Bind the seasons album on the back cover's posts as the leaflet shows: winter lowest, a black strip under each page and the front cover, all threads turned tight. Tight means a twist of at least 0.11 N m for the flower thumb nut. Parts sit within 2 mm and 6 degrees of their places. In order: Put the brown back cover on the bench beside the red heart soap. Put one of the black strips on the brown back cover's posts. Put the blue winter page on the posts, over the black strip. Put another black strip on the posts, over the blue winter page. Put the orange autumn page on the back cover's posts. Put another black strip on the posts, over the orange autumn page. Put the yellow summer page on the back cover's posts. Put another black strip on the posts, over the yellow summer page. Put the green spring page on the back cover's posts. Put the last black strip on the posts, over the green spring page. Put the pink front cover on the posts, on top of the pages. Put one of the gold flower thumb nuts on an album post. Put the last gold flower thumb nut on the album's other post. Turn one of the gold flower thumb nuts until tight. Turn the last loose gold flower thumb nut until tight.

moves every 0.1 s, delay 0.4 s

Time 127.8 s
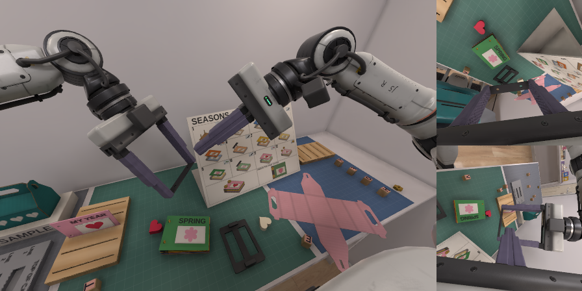C536 R488546314423563491437425518000e607536307 L477567310547588492532492594089e400515256 E474536

R508487501 L491543491500490514500
R505491501 L495538495500494508500
R503494500 L498526497
R502497500 L500514499
L500505500500500500500
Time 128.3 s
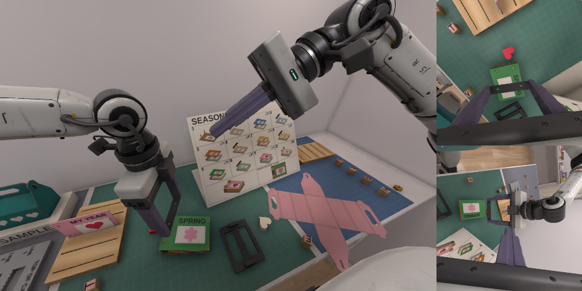C536 R496537315423563491437425518000e610535305 L469592302507600500504500600089e408505257 E474536

hold
hold
L496501500
L491503500
L490504500
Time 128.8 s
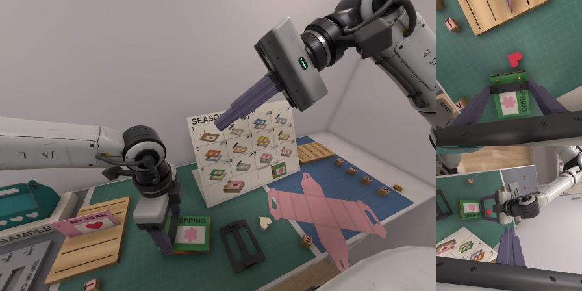C536 R498534315423563491437425518000e610534305 L468604301500600500498500600089e411508260 E474536

L492504500
L496505500
L498505500
L500505500
L500506499
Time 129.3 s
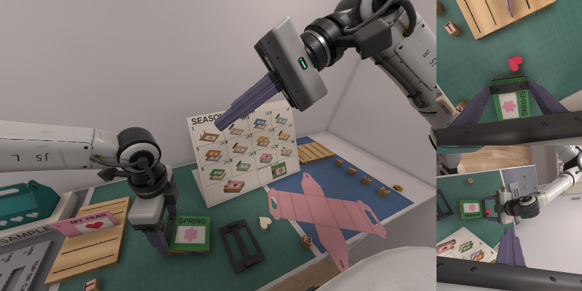C536 R498534315423563491437425518000e610534305 L465605301500600500498500600089e409508259 E474536

hold
hold
L500501501
hold
L500501500
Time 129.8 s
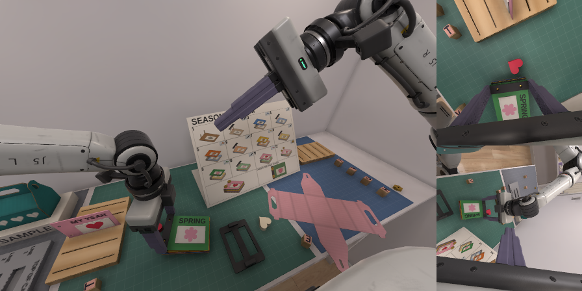C536 R498534315423563491437425518000e610534305 L464606301500600501498499600089e408509259 E474536

L500504500
L500504500
L500503500
L500502500500501500517
hold
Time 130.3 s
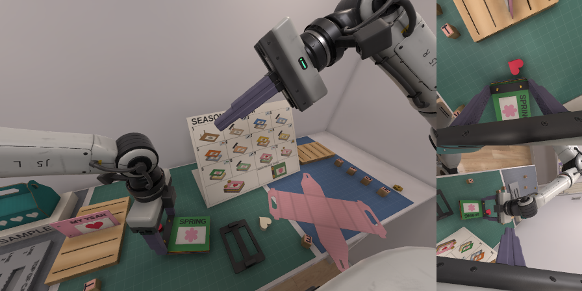C536 R498534315423563491437425518000e610534305 L464608301500600500498500600089e409510260 E474536

L500500500500500500500
hold
hold
hold
hold
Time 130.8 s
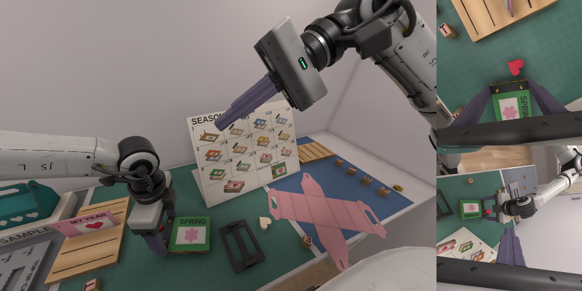C536 R498534315423563491437425518000e610534305 L464609301500600500499500600089e409510260 E474536

hold
R493498501497499500524 L500492500
R484496503493499500500 L499482500501500500500
R469494507486498499500 L494468498503501500500
R456491510480496499500e455495533 L489456495506501501500
R446492513477497499500e445494533 L482450492510502501500
R441494518477501498500e439494529 L479449490513503501500
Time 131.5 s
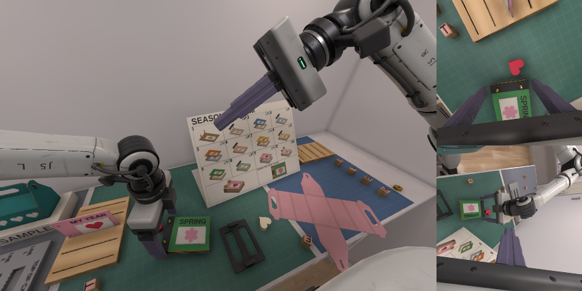C536 R497533315423563489437425519000e609534306 L464608301500600500499500600106e409510260 E474536

R440503526482508496500e444493521 L477448489514503501500
R444514533489516493500 L477448489514503501500
R456524537499523490500 L478448489514503501500
R466532536505527488500 L477448489513503502500
R467537525505528486500 L477447489513503502500
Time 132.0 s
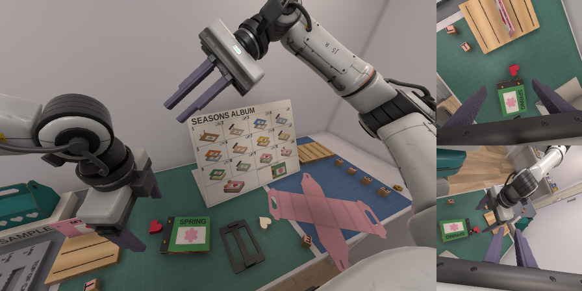C536 R473530322425556465434438542024e583531322 L456585298499599515502485599106e400497244 E474536

R465541509501526485500 L477447489514503501500e483504451
R464539489496522487500 L477448489514503501500e485508453
R466535472492517489500 L477448489513503501500e488512458
R468532462488512491500 L478449490513503501500e490514464
R469529457486510493500 L480453491512503501500
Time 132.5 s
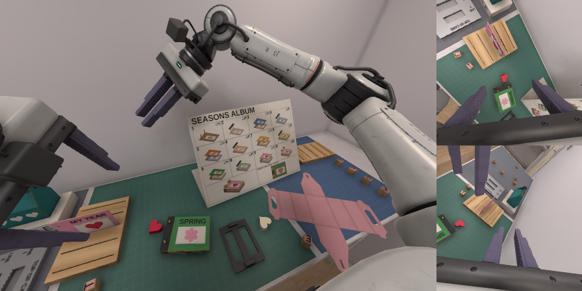C536 R449544338429570491446454570024e564524326 L444555292499591541508459591106e387492216 E474536

R469528455485509494500 L486465493509502501500
R470528455485508494500 L491479496506501501500e495510495
R475534462488507495500 L496490499e496507501
R480538471491505496500
R489532483494503498500
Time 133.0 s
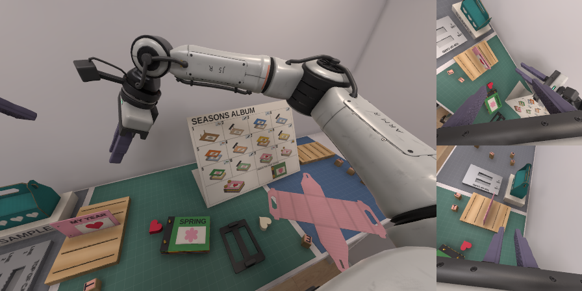C536 R430563323444582496461478590024e543519324 L432528286501577563514437576106e380499194 E474536

R496522493
R500511499
hold
hold
hold
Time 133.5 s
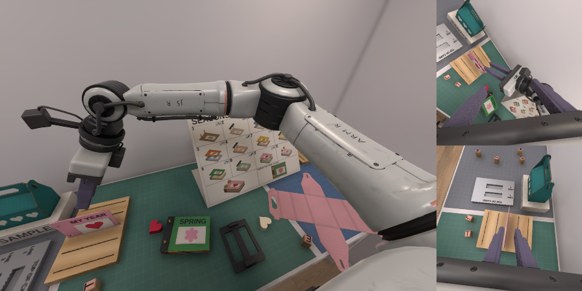C536 R418582305450585485471500596024e527527321 L429522285501574567515433573106e379501192 E474536

R501506501
R501513501
R501518500
R501520500
R501517501
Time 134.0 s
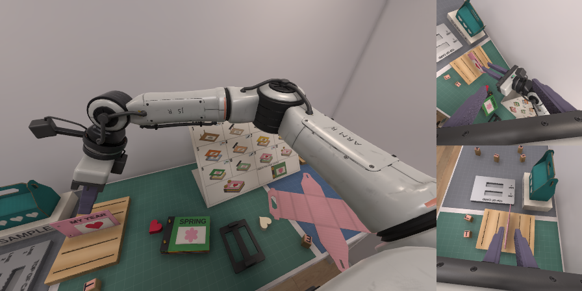C536 R418584305450585485471500596024e527528322 L429522285501574567515433573106e379501192 E474536

R501511501
hold
R500501500
R500500500500500499476
hold
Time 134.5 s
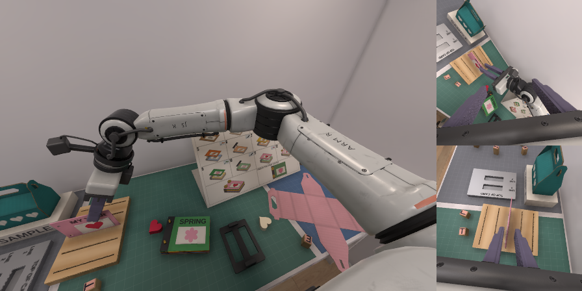C536 R418593305450585485471500596024e527532322 L429522285501574567515433573106e379501192 E474536

R500500500
hold
hold
hold
hold
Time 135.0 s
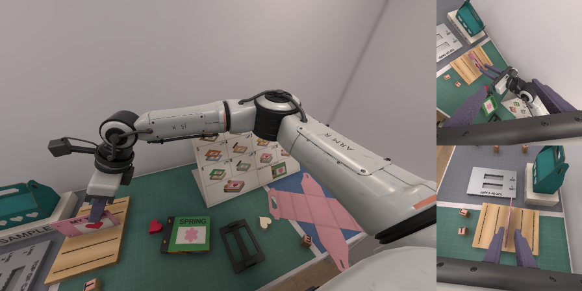C536 R419594305450585485471500596014e527532322 L429522285501574567515433573106e379501192 E474536

hold
R500492500 L499494501501501501500
R500483500e502489499 L499486503502502501500
R499469500e502483498 L499473506503504502500
R500459500e502480497 L499467508503504502500
R504450501498501500500e505478497 L507484505497499499500
R510448502495502500500e511481499 L517509502490494495500
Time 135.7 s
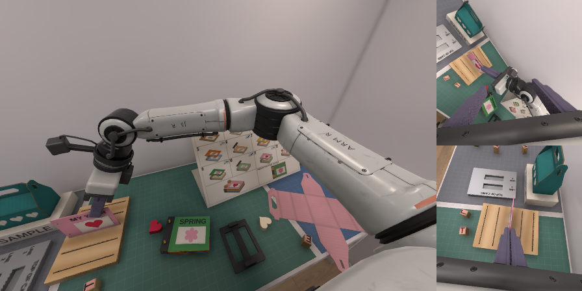C536 R419591305450585485471500596001e527531322 L429520285501573568516433572106e379501192 E474536

R526459506487505500500e527493507 L521529506490493495500
R542474508479508500500e544507514 L520542511495495497500
R551484511474511501500e555519516 L517546518500499500500
R553486512472511501500e557524512 L515544522503501501500
R554487512471511500500e556523506 L514542523505502502500
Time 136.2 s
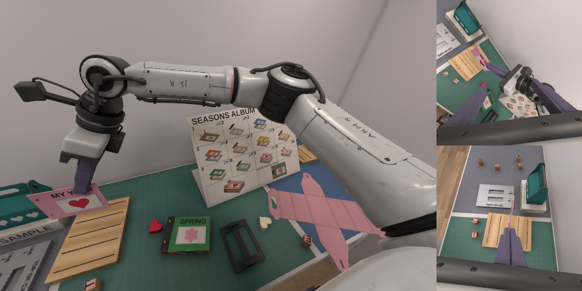C536 R422567306449584481474506596001e529521321 L434515288502578563513437577106e383495197 E474536

R553487512472511500500 L513541523505502502500
R547488511475510500500 L511538524504502502500
R539490509479508500500 L507533523
R527494506485505500500 L503524518501501500500
R517497504491503499500 L500514511
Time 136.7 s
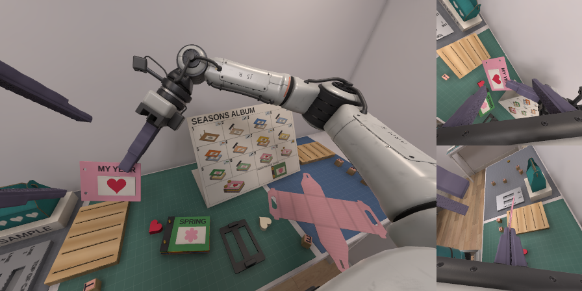C536 R450558312441567455492551586001e557529327 L442539299501576565513435575106e384494206 E474536

R507498501496501499500 L499506505
R502500500
hold
hold
L500504505
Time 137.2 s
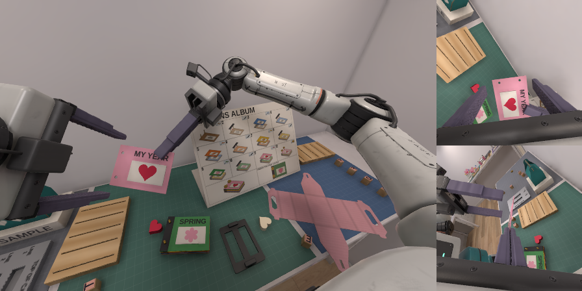C536 R466553316435552445501573568001e576537325 L445552308501574567515434573106e384496217 E474536

L501509510
L501512512500500501500e504499511
L501511510500500501478e504499510
L501506506e502500506
L500503503
hold
